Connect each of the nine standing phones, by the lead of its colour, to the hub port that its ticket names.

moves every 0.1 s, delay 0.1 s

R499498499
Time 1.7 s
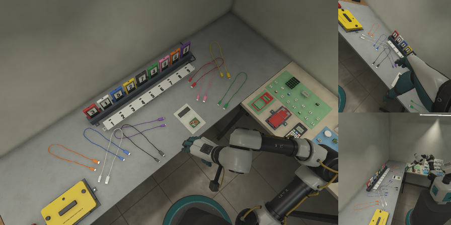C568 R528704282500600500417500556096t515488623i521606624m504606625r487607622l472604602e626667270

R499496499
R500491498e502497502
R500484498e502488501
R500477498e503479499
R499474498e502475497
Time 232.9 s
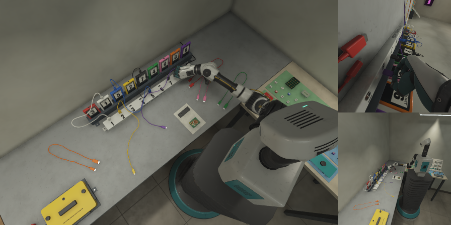C568 R512769428443545569422498437000t517540606i519555607m506545563r490543556l478542551e613738356

hold
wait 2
R501507499499500499500t501504498i500496498m500500501r500500501l500499501
R500500499500500500500t501497500i500503500m500499505r500500503l500500503
R499498499t500489501i498510501m500497507r500498507l501497506
R499498498t500486502i498513501m500497507r500497508l501497508
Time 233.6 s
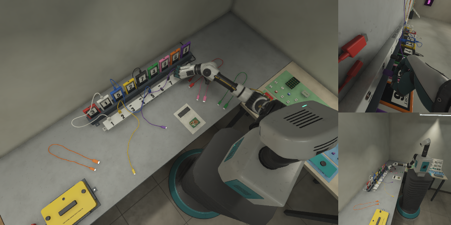C568 R512769428443545569423498437000t517540605i519556607m506545564r490543557l478542551e614738356

Rt500486503i498511501m500500506r500498506l501498506
R500498497500500500500t500492501i499505500m500501505r500499503
R502497496t500498499i500501500r500500502
R504495494
R508492490
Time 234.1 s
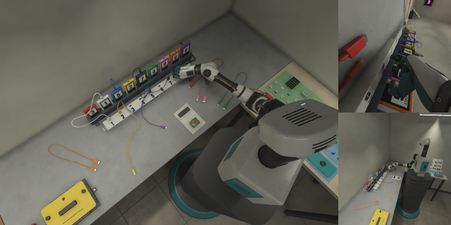C568 R513769427443545569423498437017t517524607i517569608m506543574r490540565l479539559e615738355

R512489485
R514487481
R513487482
R508491488
hold
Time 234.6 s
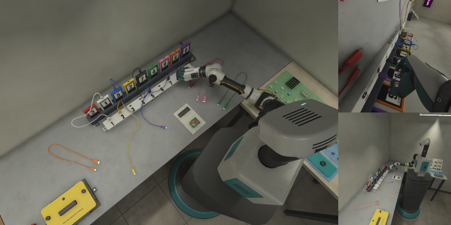C568 R519764420443545569423498437016t517525606i517569608m506543574r490540566l479539559e626735354

hold
hold
R499499499
R500498498499500500500i500501500
R504492494495500499500
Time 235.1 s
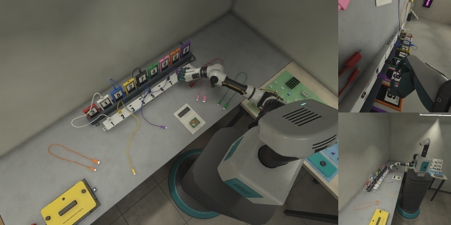C568 R519764419443545569423498437016t517525606i517569608m506543574r490540566l479539559e628734354

R508487491490500498500
R511487491482503496500
R512492493474506495500
R511498496471509495500
R510502500471512495500
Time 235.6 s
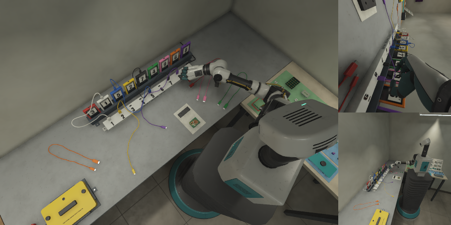C568 R524761416448564557420486442016t517525606i517569608m506543574r490540566l479539559e634726360

R509504502471514495500
R509506502471514495500
R509506502472514495500
R509506502472515495500
R509506502472516495500
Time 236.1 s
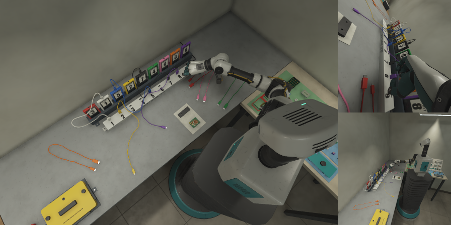C568 R530764416465590526408471474016t517525606i517569608m506543574r490540566l479539559e633721365

R509505502472516495500
R510505501473516495500
R511505501474516495500
R512505500473517494500
R513507500474517494500
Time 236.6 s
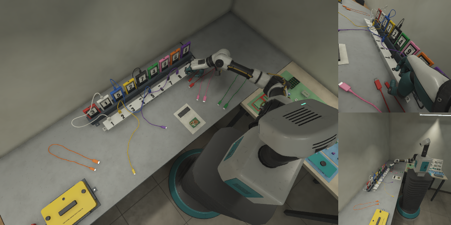C568 R536768415475596487404477516016t517525606i517569608m506543574r490540566l479539559e632719368

R512512500476517495500
R511516499479517496500
R507519498485514498500
R504519498491509499500
R501512499496504499500
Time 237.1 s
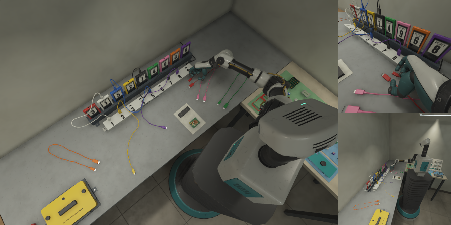C568 R542777414473586456413498550016t517525606i517569608m506543574r490540566l479539559e630722366

hold
R499499499
hold
hold
R497504496500501500500
